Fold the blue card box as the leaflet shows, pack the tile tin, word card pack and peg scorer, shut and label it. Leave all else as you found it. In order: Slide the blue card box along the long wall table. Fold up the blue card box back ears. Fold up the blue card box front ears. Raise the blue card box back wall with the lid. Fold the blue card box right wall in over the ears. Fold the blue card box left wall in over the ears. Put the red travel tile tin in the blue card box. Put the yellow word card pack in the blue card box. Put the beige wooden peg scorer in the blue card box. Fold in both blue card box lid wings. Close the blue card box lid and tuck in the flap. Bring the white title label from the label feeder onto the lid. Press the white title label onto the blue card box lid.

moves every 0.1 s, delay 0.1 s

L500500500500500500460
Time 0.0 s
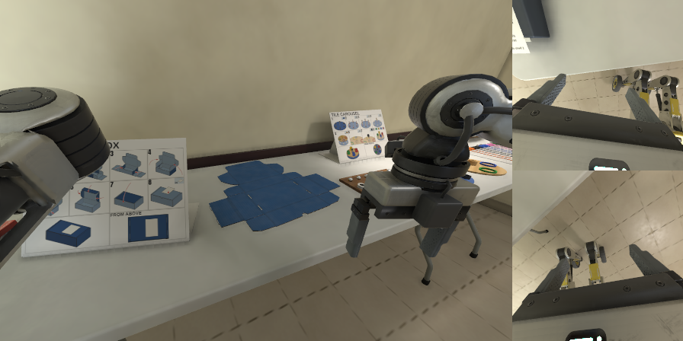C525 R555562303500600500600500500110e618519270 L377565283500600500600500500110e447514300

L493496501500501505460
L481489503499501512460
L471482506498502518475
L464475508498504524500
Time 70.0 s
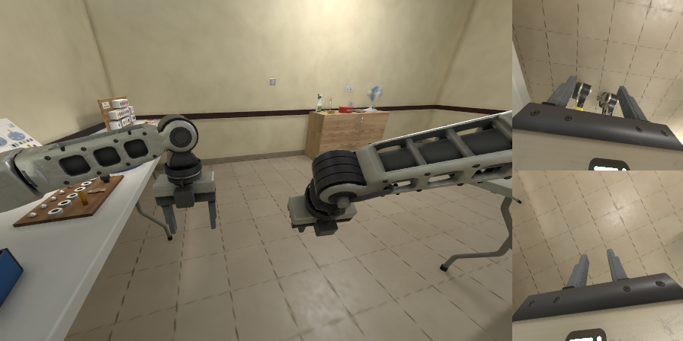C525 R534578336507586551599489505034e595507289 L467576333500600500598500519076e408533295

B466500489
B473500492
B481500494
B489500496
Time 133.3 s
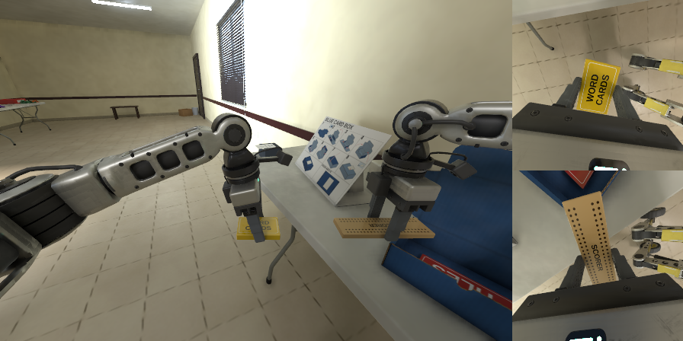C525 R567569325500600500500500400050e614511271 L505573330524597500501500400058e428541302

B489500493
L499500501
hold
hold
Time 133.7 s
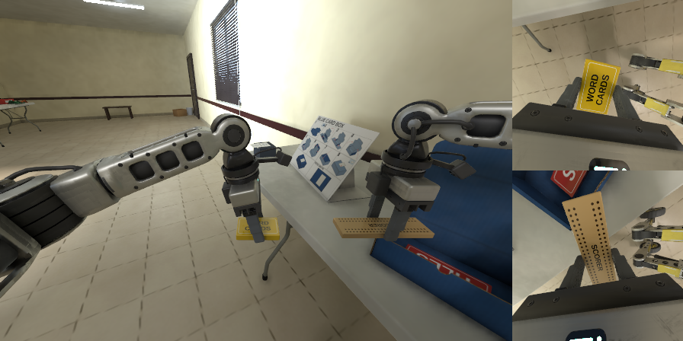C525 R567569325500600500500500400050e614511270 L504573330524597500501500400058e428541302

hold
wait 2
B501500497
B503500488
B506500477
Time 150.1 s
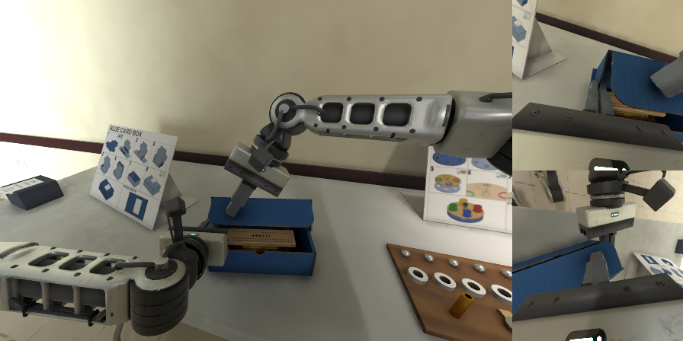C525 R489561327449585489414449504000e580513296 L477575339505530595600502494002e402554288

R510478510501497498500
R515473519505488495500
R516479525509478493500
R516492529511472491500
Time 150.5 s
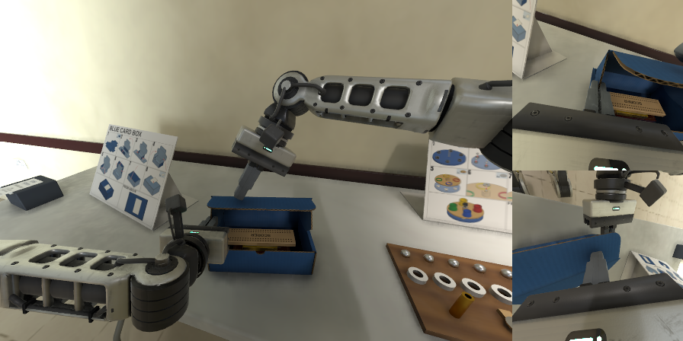C525 R494552332455588487412453490000e578512296 L477574339505531595600502494002e402553288

R516505531513469490500
R515512531514467490500
R514516531514467490500
R512520529514468490500
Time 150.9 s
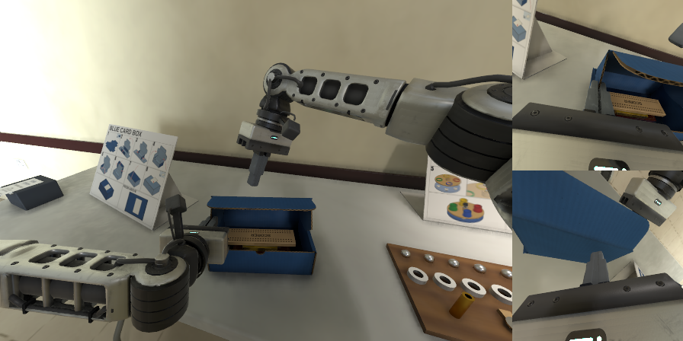C525 R501554346474596488423472443000e565513300 L477574339505531595600502494002e402553288

R511522527514468490500
R510524527514467490500
R509526526514467490500
R509527525514467490500
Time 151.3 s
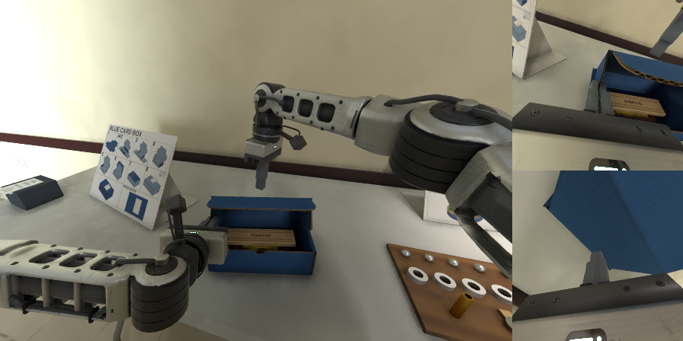C525 R506565358492600500458497409000e556517301 L477575339505531595600502494002e402553288

R508528523513470491500
R507533519508481494500
R505537514504491498500 L500500500500500499520
R502536509
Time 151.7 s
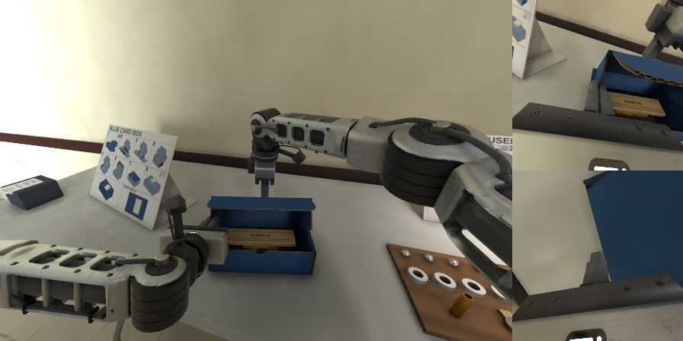C525 R509578367501599514494514401000e554523303 L477575339505531595600502494002e402553288

R501528504501499500500 L500502497497500499500
R500515501 L502505488487499500500e503493504
R500505500 L505507479478499500500e509488508
Re499497500 L508506474475499500500
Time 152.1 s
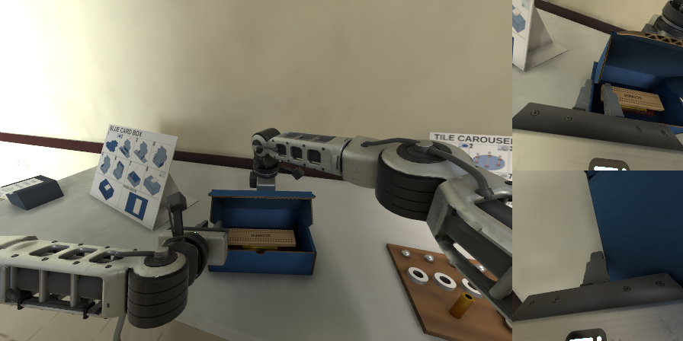C525 R510588368500599515496515401000e554529304 L478576334504547588600500495022e404550290

L510502471475500501478
L517492468474500499500
L522481468473501497500e524475515
Re501499500 L524467473474501495500e518454511
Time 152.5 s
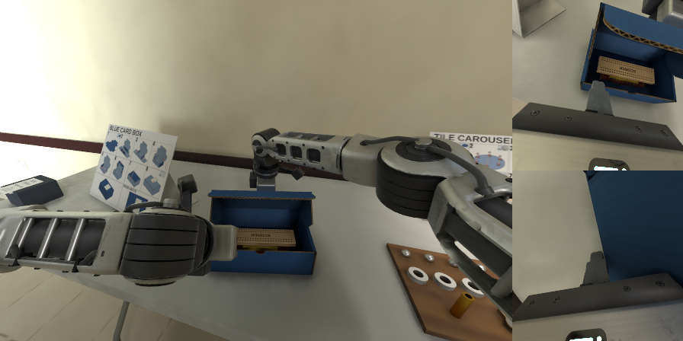C525 R510588368501599515496515401000e554528304 L485573320506577563600496495000e411543295

L523456481477501493500e514455506
L520451493481502492500
L516454505485502492500
L515466519492501493500
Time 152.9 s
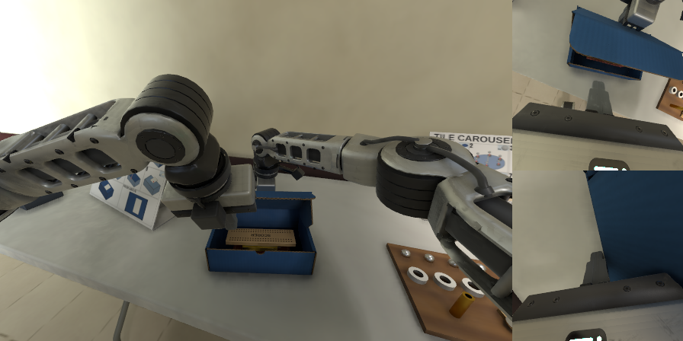C525 R510588368501599515496515401000e554528304 L493555316515590541599485495000e416530297

L515483526498501494500
R500500500502500500500 L516507523500500495500
R500500500505500499500 L514527515500500495500
R499501499507500499500 L508538506502499494500
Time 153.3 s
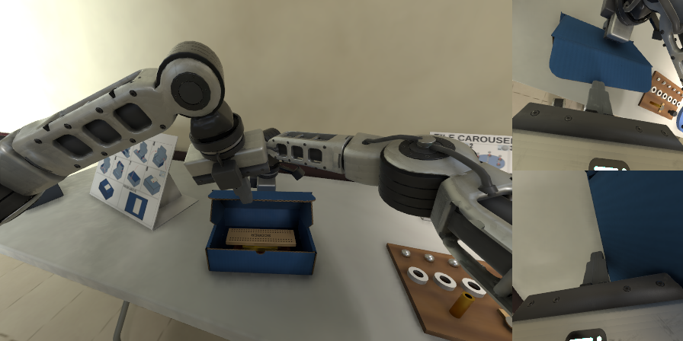C525 R510587369501599517495517402000e555528304 L499552325523590536597477495000e421529299

R498501499509500500500 L502541501503499493500
R500500501510500500500 L500536501502499493500
R500499501510500499500 L500531504502499493500
R500499500510500499500 L500528507503499493500
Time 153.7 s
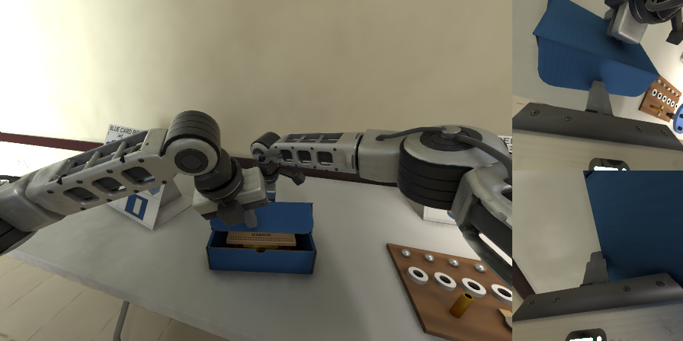C525 R510587369501595530496530405000e560524303 L501567326532587538594467496000e416541298

R500499500511500500500 L499524509504498493500
R500499500513500499500 L499521507504498493500
R500499500515500499500 L499519504505497494500
R500499500517500499500 L499518501506497494500
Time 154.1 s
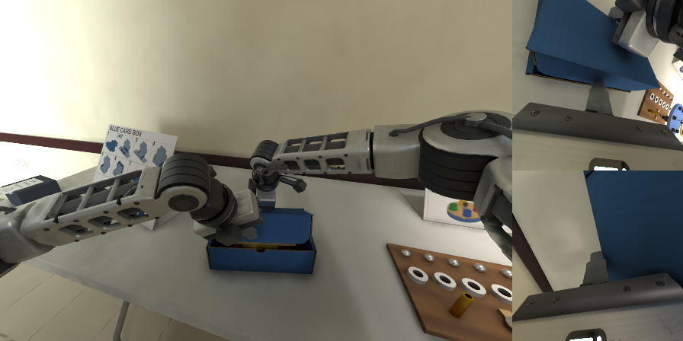C525 R510586369502587550496550414000e565519302 L501577328541580545590457496000e410552293

R500500500516500499500 L499514498505497495500
R499501499509499499500 L499508499
R499501499503499500500
L499500502501499500500
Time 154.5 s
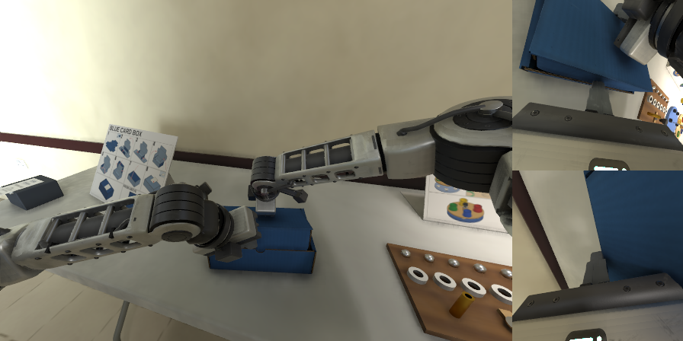C525 R510586369503578562496562422000e566517301 L501581327543576549588453496000e408556291

R500502499 L499500502
hold
L497499499
R500502499501500499500 L488494489
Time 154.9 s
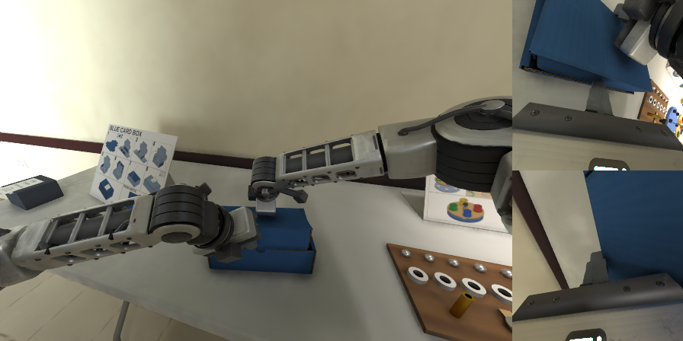C525 R510586369502578562496562422000e566517301 L501581327543576549588453496000e408556291

R500502500505500499500 L477489480
R500501500511500499500 L466485480
R500500500516500499500 L460485487498499501500
R501499500520500499500 L462489497494497505500
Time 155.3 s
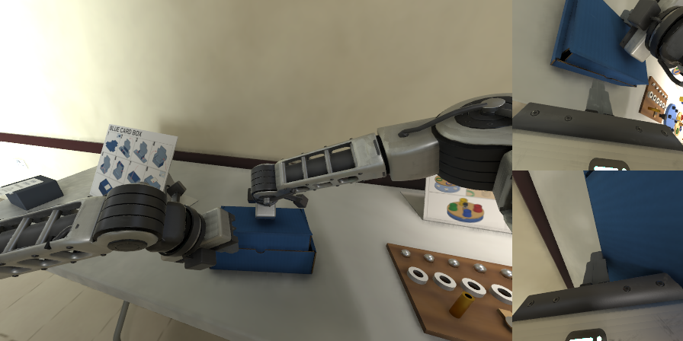C525 R510585369503571570497570429000e566516301 L489576320542576550588453497000e399554285

R501499500521500499500 L466493505490494509528
R500499501520500499500e491505503 L464494509486491511500
R500498502514500499500 L459492510483490512500
R500496505499500499500 L457491510482490512500
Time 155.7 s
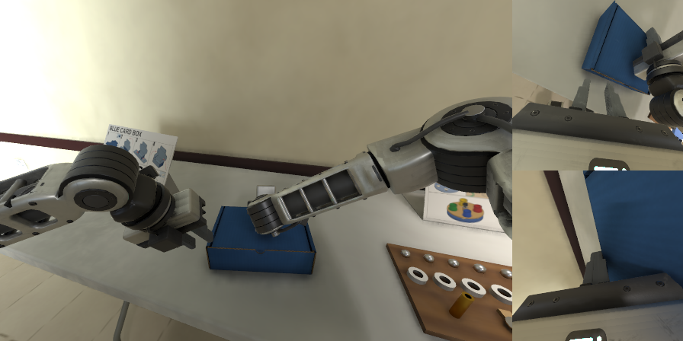C525 R510585369504549587498587451000e564517301 L473573322527588539593466513028e392547280

R501491507485501500500 L457492510482490511500
R501475504481501501500 L457492510482490510500
R504468497485501501500e505486495 L459492509482490510500e503486504
R515478492497506498500e506482491 L463493508483491509500e503481503
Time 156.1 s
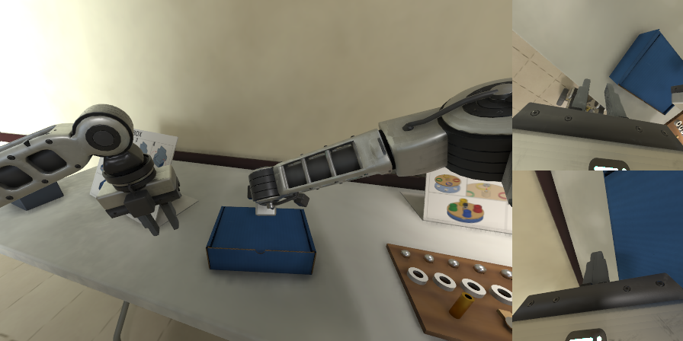C525 R510577370504565576497576435000e566513299 L454569326508598515593487534028e393542281

R530491490507512496528e502484492 L470494507487493506500e502481501
R538494488512516494500 L483497504493496503500e501488500
R544494488514518493500e504496498 Le501497500
R545494487515519493500e508505502
